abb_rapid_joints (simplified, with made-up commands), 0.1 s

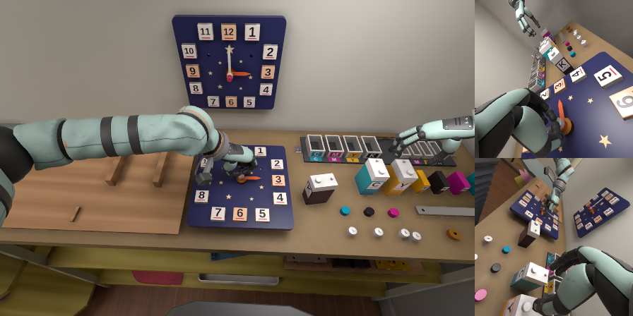R joints 38 86 -28 96 139 -78 -31, 469 -367 154, 0 0 -100, 40 92 0, 50, tips 12 8 104, 18 71 105, 3 71 105. L joints 74 47 -72 108 84 -55 26, 459 12 72, 0 0 -100, -38 92 0, 0, tips 14 -32 89, 16 -46 89, 5 -37 63. Torso joints 226. Base. Head 3 44. Camera 148 3 542, 61 4 -79, 5 -100 -1
T_ROB_R: MoveAbsJ [37.7,85.7,-27.5,96.3,139.0,-78.2,-31.1], v10, fine, tool0;
T_ROB_R: g_MoveTo 49.9;
T_ROB_R: Set_thumb [12.4,8.1,104.3];
T_ROB_R: Set_index [17.9,70.5,105.3];
T_ROB_R: Set_middle [3.2,70.7,105.2];
T_ROB_L: MoveAbsJ [74.1,47.0,-72.5,107.7,84.0,-55.4,25.8], v10, fine, tool0;
T_ROB_L: g_MoveTo 0.0;
T_ROB_L: Set_thumb [14.4,-31.7,88.8];
T_ROB_L: Set_index [15.9,-46.2,89.5];
T_ROB_L: Set_middle [5.4,-36.7,62.6];
Set_torso [225.8];
Set_base [0.0,0.0,0.0];
Set_head [2.8,43.9];

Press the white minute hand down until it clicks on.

T_ROB_R: MoveAbsJ [38.2,85.3,-27.8,95.8,139.0,-78.6,-31.0], v20, fine, tool0;
T_ROB_R: g_MoveTo 49.7;
T_ROB_R: Set_thumb [12.2,7.9,104.2];
T_ROB_R: Set_index [17.8,70.0,105.2];
T_ROB_R: Set_middle [3.2,70.9,105.3];
T_ROB_L: MoveAbsJ [72.9,46.1,-73.1,106.6,82.7,-54.6,25.0], v80, fine, tool0;
T_ROB_L: g_MoveTo 0.1;
T_ROB_L: Set_thumb [14.1,-31.4,90.3];
T_ROB_L: Set_index [15.0,-48.3,91.7];
T_ROB_L: Set_middle [5.3,-36.8,62.7];
Set_base [-0.1,0.1,0.0];
Set_head [2.9,43.9];
